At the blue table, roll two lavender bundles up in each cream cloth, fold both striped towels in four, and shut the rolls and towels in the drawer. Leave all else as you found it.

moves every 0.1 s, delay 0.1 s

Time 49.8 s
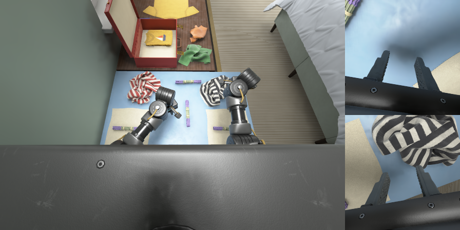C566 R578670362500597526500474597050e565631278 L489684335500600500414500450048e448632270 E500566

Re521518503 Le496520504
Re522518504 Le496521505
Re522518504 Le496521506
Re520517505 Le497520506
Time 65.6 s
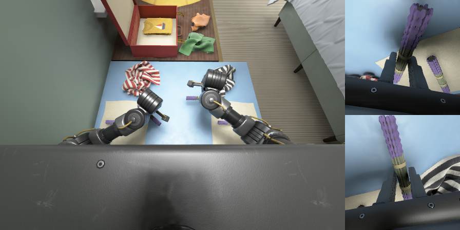C566 R538661349500598521500479598024e578626286 L466664327481596520429500430023e414629277 E500566

R500501500e495497495 L500501500e501495497
Re490494492 Le501490495
Re487492489 Le501487494
Re486492488 Le501486494
Re483490487 Le502485493
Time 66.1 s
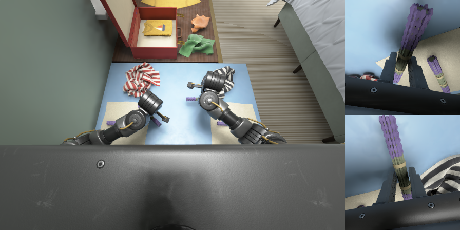C566 R538665349500598521500479598024e575627283 L466668327481596520429500430023e414630275 E500566

Re479488486 Le503483492
Re475487484 Le504482492
Re472486483 Le504481492
R500500500e470485483 Le504481492
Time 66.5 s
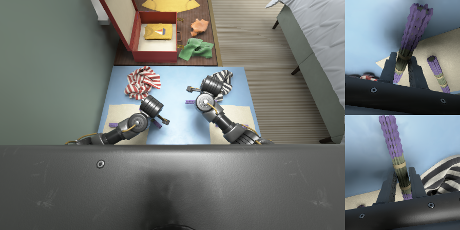C566 R538673349500598521500479598024e567631278 L466676327481596519429500430023e415631272 E500566

Re469483484 Le505481492
Re470482485 Le505482492
R500499500e474483488 L500500500e505484493
Re479484490 L500499500e504486495
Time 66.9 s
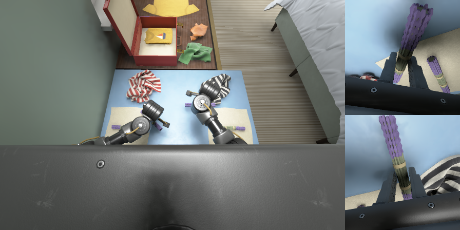C566 R538682349500598520500480598024e554633271 L466685327481596519429500430023e417633269 E500566

Re484487493 Le504488496
Re489489495 Le503491497
L500499500
R500499500
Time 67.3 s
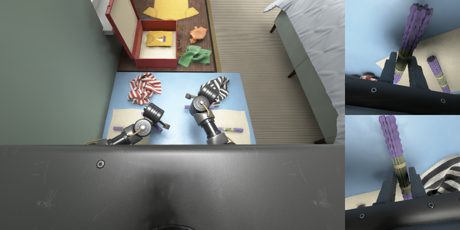C566 R538688349500598521500479598024e547633268 L466691327481596520429500430023e418634267 E500566

hold
hold
hold
R509499487498501500500 L495498493500492500500
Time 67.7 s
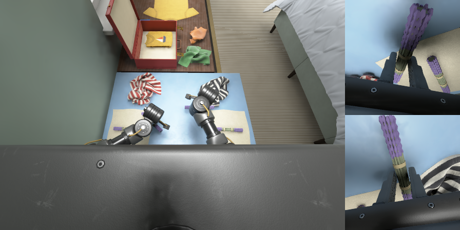C566 R538688349500598521500479598024e547633268 L466691327481596520429500430023e418634267 E500566

R519499473496501500500 L490496487500484500500
R525500465495501501500e534506480 L487495483500481499500e489497496
R525499465495501501500 L488495482499480499500e490497494
R525500466495501501500 L488495482499480499500
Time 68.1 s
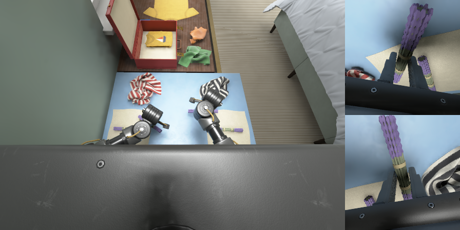C566 R544688341500599517501483599024e556635263 L463690323478596516442501419023e415633267 E500566

R525501467494501500500 L487495483499480500500
R527502470495501500500 L487495484499481500500
R529503472496501500500 L487496484500481499500
R531504472496501500500 L486497484500481499500
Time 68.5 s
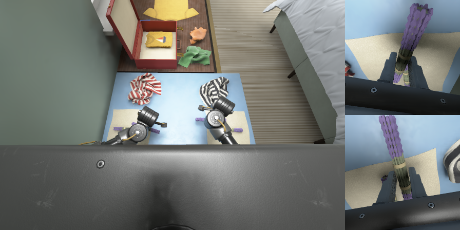C566 R556689326500600509503491600024e571637252 L457688315476597508470500405023e410632265 E500566

R532504473496501500500 L482498485500482499500
R532504474496500500500 L477501489499487498500
R532504474496500500500 L471504492499493496500
R529505476496501500500 L468506495499497495500
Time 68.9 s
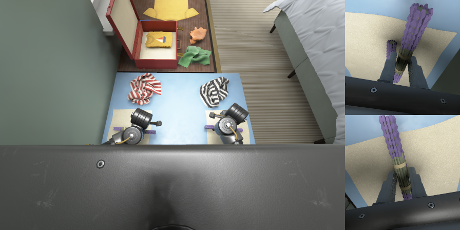C566 R569690315499600504504496600024e576637243 L449688310477597502492500400023e405632258 E500566

R526505479496501500500 L466506496500498495500
R498499501500500500500 L500500500500500500500
hold
hold
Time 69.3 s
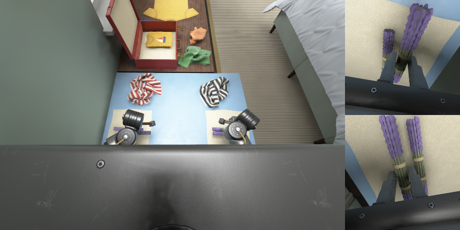C566 R573691311499600502504498600024e577637242 L445688310480598501493500400023e404633256 E500566

hold
R499500500
hold
R502500498 L500498499500500495500
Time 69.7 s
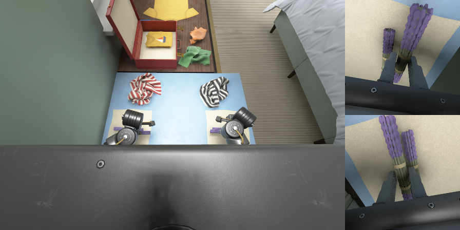C566 R573691311499600502504498600024e577637242 L445689309480598501493500400023e404633256 E500566

R505501496 L499498498500499490500
R507502494 L498497496499498487500
R508502494499500499500 L497497496499498487500
R508502494 L486499497500499491500
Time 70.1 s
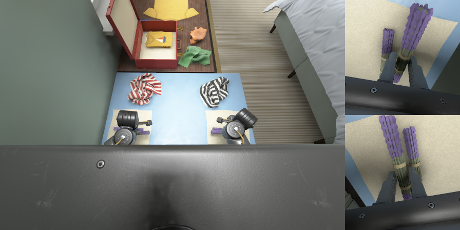C566 R574691310499600502504498600024e576637240 L444688309491600500494500400023e409635247 E500566

R508502495 L474502499
R507502495 L465504500
R507502495499500500500 L464505500
R505504496 L476506499
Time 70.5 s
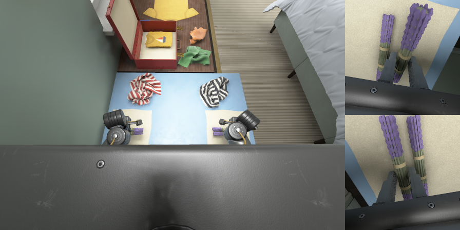C566 R578692308500600501504499600024e576637238 L433688308500600500495500400023e416636236 E500566

R502505497 L492507500
R500506499 L502509500500500500500
R500507500 L502510500
R500506501 L502510500
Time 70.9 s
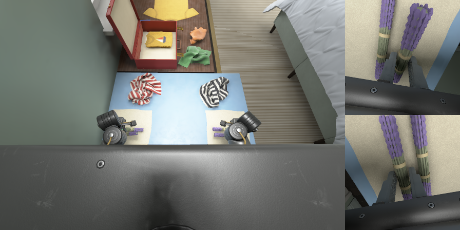C566 R579694307500600500504500600024e574637238 L430691308500600500495500400023e419637236 E500566

R499506500 L502510500
R500506500 L502509500
R500506500 L502507500
R501506500 L501506500
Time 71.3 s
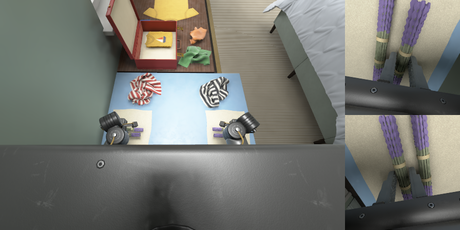C566 R579697307500600500504500600024e568638239 L431696308500600500495500400023e424637235 E500566

R501506500 L501506500
L501507500
L501507500
R500500500
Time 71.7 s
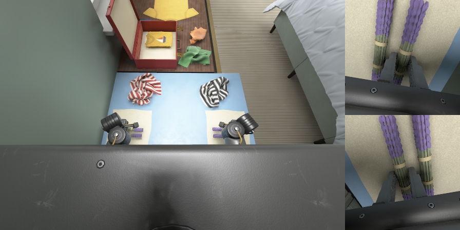C566 R579699307500600500504500600024e565638239 L431698308500600500495500400023e427638235 E500566

L500502500
hold
hold
hold
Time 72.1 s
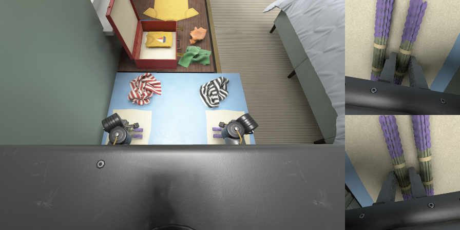C566 R579699307500600500504500600024e565638239 L431699308500600500495500400023e429638235 E500566

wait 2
R499500500
hold
R499500500
hold
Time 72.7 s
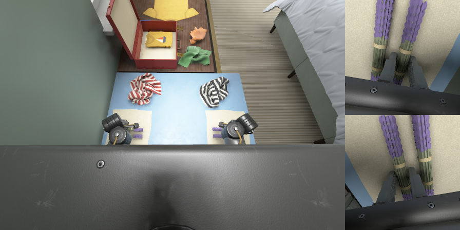C566 R579699307500600500504500600024e565638239 L431699308500600500495500400023e429638235 E500566

hold
R500501500500500500510 L500500500500500500508
R500501500500500500507
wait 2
R500497500 L501497500
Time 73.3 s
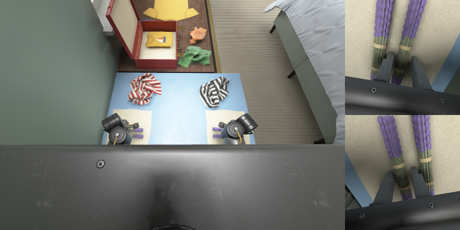C566 R579699307500600500504500600031e564638239 L431699308500600500495500400031e429638235 E500566

R500492500 L501491500
R500487500 L500486500
R500484500 L499484500
R500486501500500500515 L500487501500500500516
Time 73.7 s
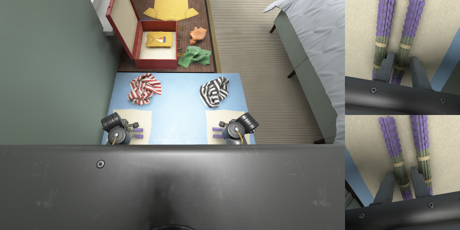C566 R579696307500600500504500600031e570638238 L431696308500600500495500400031e424637235 E500566

R500492503 L500492504
R500496507500500500531 L500496507500500500532
R500498509 L500498509
R500498509500500500533 L500498509500500500522
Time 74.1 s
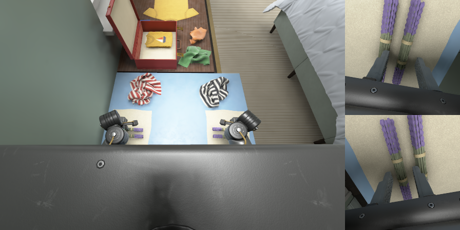C566 R579692308500600500504500600045e576637239 L431692309500600500495500400056e420637237 E500566

R500498508 L500498508
R500498506 L500499506
R500499503 L500499504
hold
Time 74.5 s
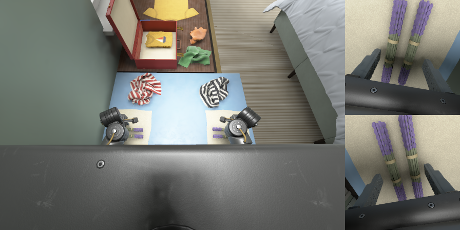C566 R579692311500600500504500600078e577637242 L431692312499600500495500400078e420637240 E500566

L500500500
hold
hold
hold
R500507501 L500507500
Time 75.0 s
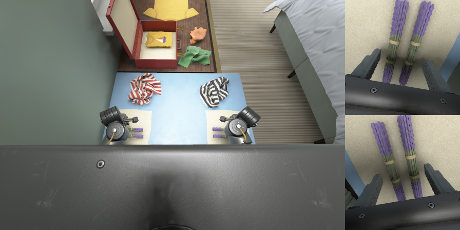C566 R579692312500600500504500600078e577637242 L431691313499600500495500400078e420637241 E500566

R500515501 L500514500
R500519500 L500519500
R500517500 L500517500
R500511500500500500500 L500511500
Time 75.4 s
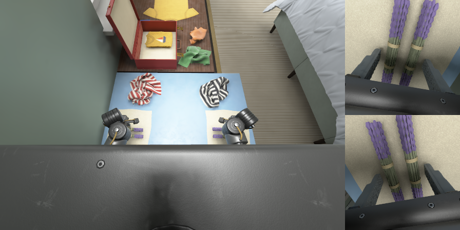C566 R579698312500600500504500600078e566638244 L431698313500600500495500400078e428638240 E500566

L500504500500500500500
R500501499
R500500499500500500497 L500499500500500500497
R500500499500500500496 L500499500500500500496
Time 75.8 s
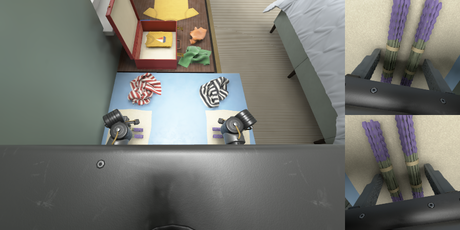C566 R579699312500600500504500600078e564638244 L431699313500600500495500400078e429638240 E500566

hold
hold
R500500500500500500497 L500500500500500500497
hold
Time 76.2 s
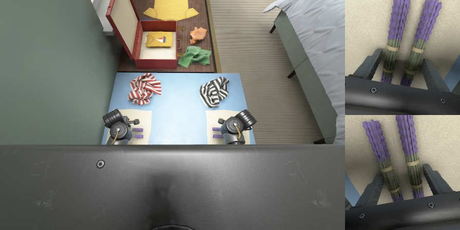C566 R579699312500600500504500600071e564638244 L431699313500600500495500400071e429638240 E500566

R500500500500500500497 L500500500500500500497
hold
R499499500500500500497 L500500500500500500497
hold
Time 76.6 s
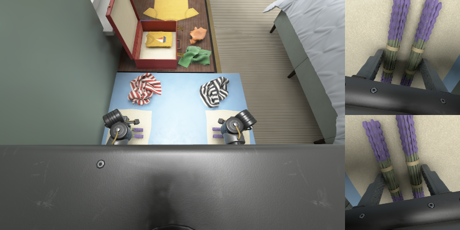C566 R579699312500600500504500600065e564638244 L431699313500600500495500400065e429638240 E500566

R500500500500500500497 L500500500500500500497
hold
hold
hold
R500500500500500500497 L500500500500500500497
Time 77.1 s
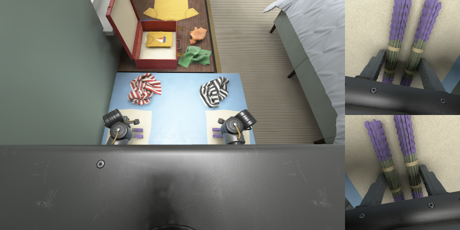C566 R579699312500600500504500600062e564638244 L431699313500600500495500400062e429638240 E500566

hold
R500500500500500500497 L500500500500500500497
hold
hold
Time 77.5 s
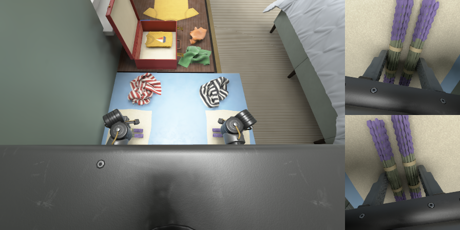C566 R579699312500600500504500600056e564638244 L431699313500600500495500400056e429638240 E500566

hold
R500500500500500500497 L500500500500500500497
R500500500500500500496 L500500500500500500496
R500500500500500500497 L500500500500500500497
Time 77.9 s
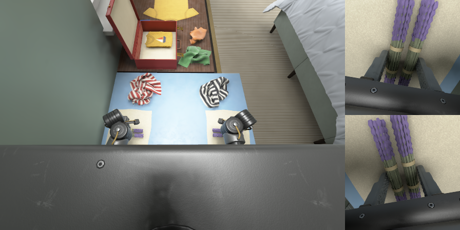C566 R579699312500600500504500600052e564638244 L431699313500600500495500400052e429638240 E500566

hold
L500500500500500500497
hold
R500499500500500500503 L500499500500500500505
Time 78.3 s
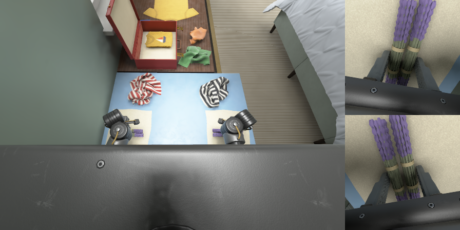C566 R579699312500600500504500600050e564638244 L431699313500600500495500400048e429638240 E500566

hold
hold
hold
hold
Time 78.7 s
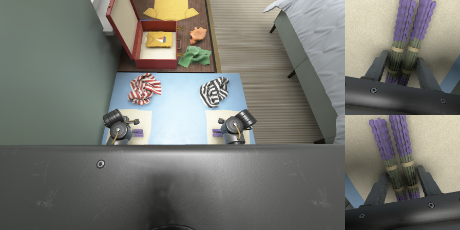C566 R579699312500600500504500600053e564638244 L431699313500600500495500400053e429638240 E500566

hold
R500499500500500500505 L500499500500500500505
hold
R500495500 L500495499
R500489499 L500489499
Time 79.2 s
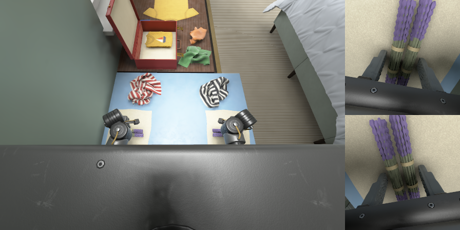C566 R579699312500600500504500600058e566638244 L431698313500600500495500400058e428638240 E500566

R501485499 L500485498
R500483498 L500483499
R500487492500500500497 L500487492500500500497
R500494480e515497483 L500494481
